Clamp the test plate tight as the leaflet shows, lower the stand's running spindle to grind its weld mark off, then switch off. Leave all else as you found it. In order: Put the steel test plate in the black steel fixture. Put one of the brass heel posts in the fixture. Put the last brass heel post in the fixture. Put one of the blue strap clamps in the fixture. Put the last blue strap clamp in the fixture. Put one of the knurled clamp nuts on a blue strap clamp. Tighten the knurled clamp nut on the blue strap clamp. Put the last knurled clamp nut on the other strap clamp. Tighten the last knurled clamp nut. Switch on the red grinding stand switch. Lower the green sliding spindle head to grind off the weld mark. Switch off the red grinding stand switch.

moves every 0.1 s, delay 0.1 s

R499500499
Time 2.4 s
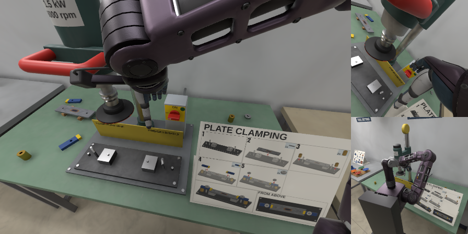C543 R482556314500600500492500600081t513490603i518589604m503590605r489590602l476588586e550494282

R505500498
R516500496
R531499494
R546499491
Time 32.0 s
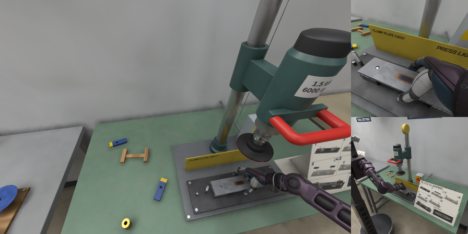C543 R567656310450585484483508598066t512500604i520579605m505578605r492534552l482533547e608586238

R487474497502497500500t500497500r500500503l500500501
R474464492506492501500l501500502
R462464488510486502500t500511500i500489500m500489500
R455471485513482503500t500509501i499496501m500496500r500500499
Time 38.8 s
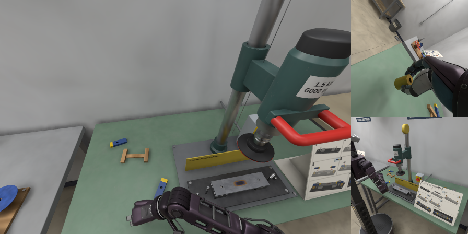C543 R469652280472594518406477475024t513520604i520555605m506558605r492535548l482534543e560627257

R562497510500519499500t501518495
R561496509500520499500
R561494508500522498500
R561493508499523499500
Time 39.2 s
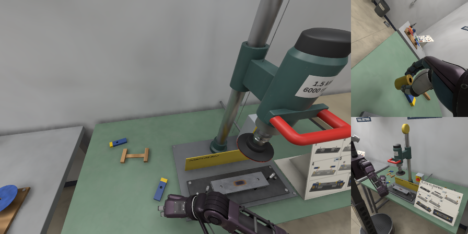C543 R496650284479595524402478501023t512521604i520555605m506558605r491535547l482535543e582618245

R561491507500524499500e539460462
R561490507500525499500
R562490506500527499500
R561489506500527499500
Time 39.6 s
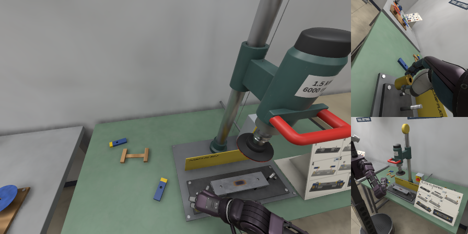C543 R522646287489595529409479535023t512521604i520555605m506558605r491535547l482535543e599601231

R561489506500528499500e506467453
R560489506500529499500
R562489506500530499500
R562489507501530499500
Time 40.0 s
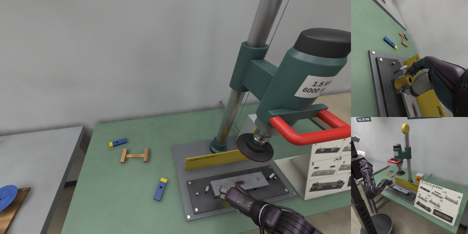C543 R547641290501595530430479568023t512521604i520555605m506558605r491535547l482535543e603587213

R562490509501530498500e478504463
R563491510501530498500e469522468
R563492513501529499500e467534480
R561495515500529499500e475534496
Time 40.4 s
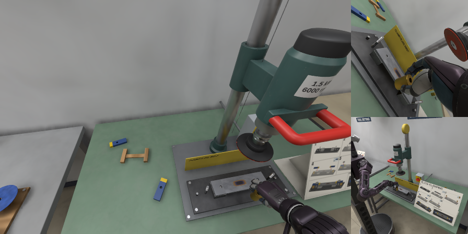C543 R574636293514595528463479591023t512521604i520555605m506558605r491535547l482535543e595587198

R559499521500528499500e487531513
R557503527501527499500e493531526
R550511536501524499500e496534539
R540519541501520499500
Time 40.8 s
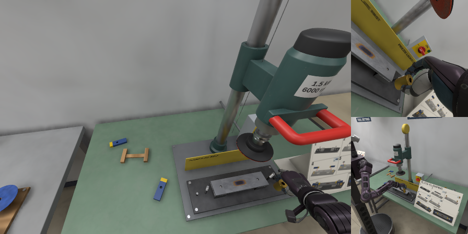C543 R598636303523595522499478598023t512521604i520555605m506558605r491535547l482535543e589601202

R529525537500513499500
R520526528
R511523516
R504518507t502518495i499493498m499491497r500501500
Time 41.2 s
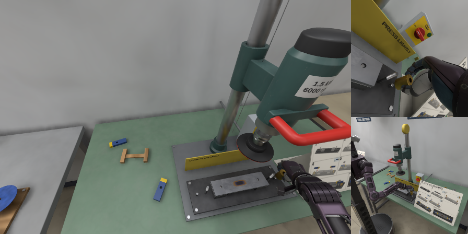C543 R610646316527595518514478597023t512521604i520555605m506558605r491535547l482535543e588610218

R500511502
hold
R499501500
hold
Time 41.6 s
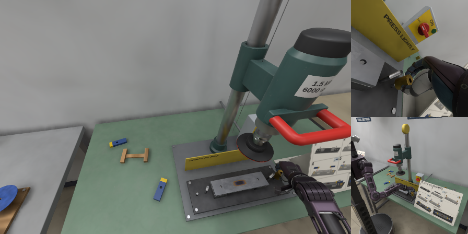C543 R611650317527595518514478597023t513521604i520555605m505557605r491536547l482535543e588612221

hold
hold
R499501500499500500500
R498503502497500500500
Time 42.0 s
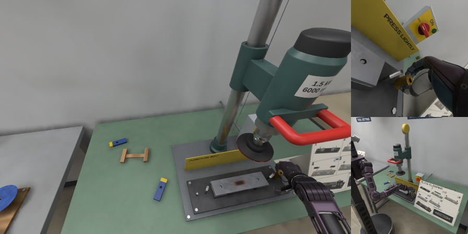C543 R611650317527595518514478597023t513521604i520555605m505557605r491536547l482535543e587612221

R498504503496500499500
R499503502497500499500
R499502501
R499502500
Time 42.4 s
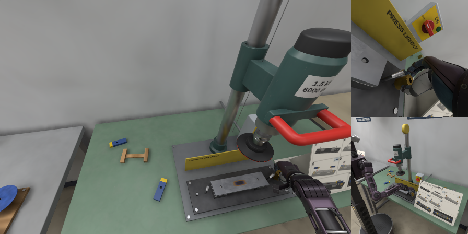C543 R611652318528595514514482597023t513521604i520555605m505557605r491536547l482535543e588612223

R499503500
R499505500
R498505500t500518495
R498505500
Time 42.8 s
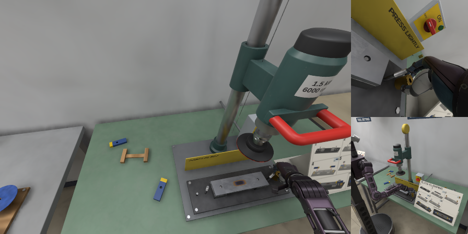C543 R611654318528595514514482597023t513521604i520555605m505557605r491536547l482535543e588612223

R499504500
R499504500
R499505500
R499505500
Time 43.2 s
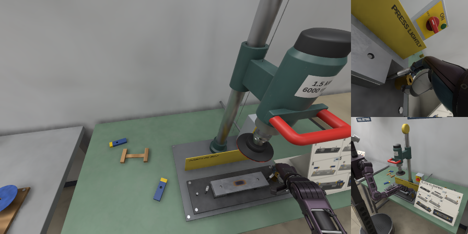C543 R611657318528595514514482597023t513521604i520555605m505557605r491536547l482535543e587613223

R499503500
hold
R499499500
Ri500494499
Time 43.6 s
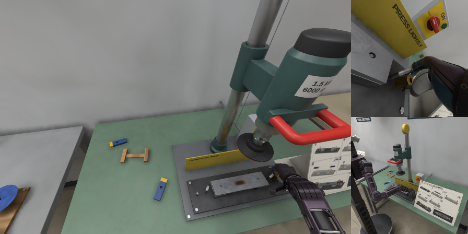C543 R611657318528595514513482597023t512521604i520555605m505557605r491536547l482535543e587614224

hold
R499500500
hold
hold
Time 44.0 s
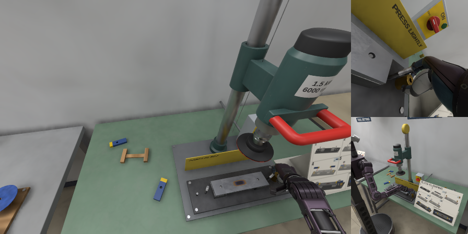C543 R611657318528595514514482597023t512521604i521555605m505558605r491536547l482535543e587613223

Rt500512497i499496499m500494498
Rt500503500i500499500m500498500
Rt500498500i500502500m500501500
Rt500496500i500504500m500503500
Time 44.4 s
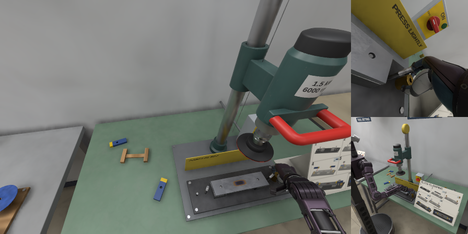C543 R611657318528595514514482597025t512520605i521556606m505558605r491536547l482535543e587613223

Rt500495500i500507500m500506500r500500501l500500501
Rm500506500l500500502
Rt500498500m500502500r500498505l500499502
Ri499501500r500499503l501498505
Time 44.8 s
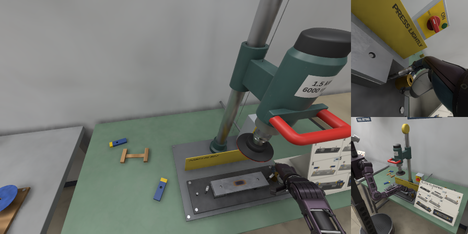C543 R611657318528595514514482597036t512515605i521562606m505564605r491536548l482535544e587613223

R499497500t501496500i499505500m500503500r500497504l500499503
R500487499r500498503l500500503
R502474494r500499503l500500501
R506461483500497499500l501499502
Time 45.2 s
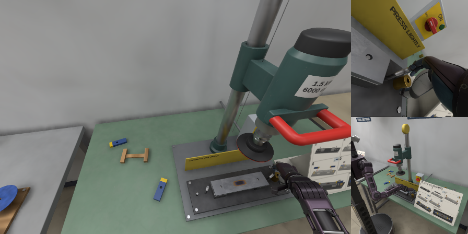C543 R611654317528595514514482597042t513512605i520567606m505567605r492533553l482533548e587613223

R511456471501495499500t500496500i500503500m500504500l500500501
R517459461502494498500r500501501l500500501
R521464457502495498500l500500501
R526465460501499498500e498476464
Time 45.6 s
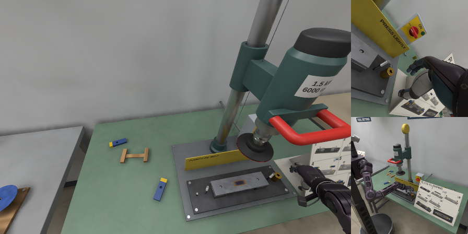C543 R617637304529594517507480598049t513509605i520570606m505570605r492533555l482533550e594601211

R531463466500504499500e488498478
R536461472499509499500e489508492
R538460477498515500500e500501501
R540459483497521500500
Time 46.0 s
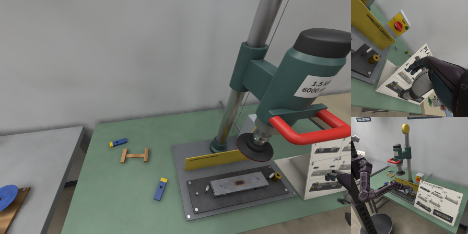C543 R630621291531594515514480597050t513508605i520570606m505571605r492534555l482533550e591596201

R540459489496525501500
R538460495496527501500e525479522
R537460503497528502500e529472528
R536461513497527502500e531467538
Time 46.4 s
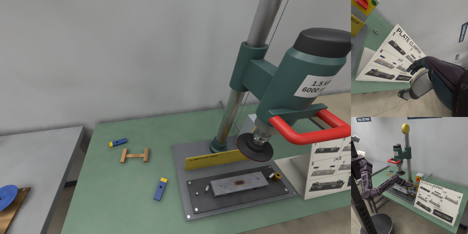C543 R647604286531595500547485587050t513508605i520570606m505571605r492534555l482533550e598591206

R533463521497522502500e528466543
R526469522498513500500
R517478517
R508488508
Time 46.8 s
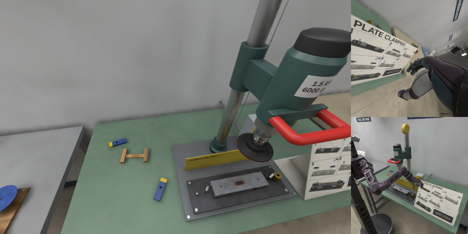C543 R659591293527596489567489573050t513508605i520570606m505571605r492534555l482533550e609578221

hold
R499499500
hold
hold
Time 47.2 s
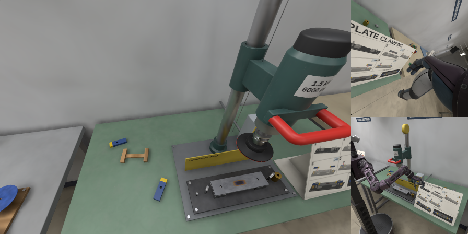C543 R661589294528595489568488573050t513508605i520570606m505571605r492534555l482533550e610576224

hold
R498499501
hold
hold
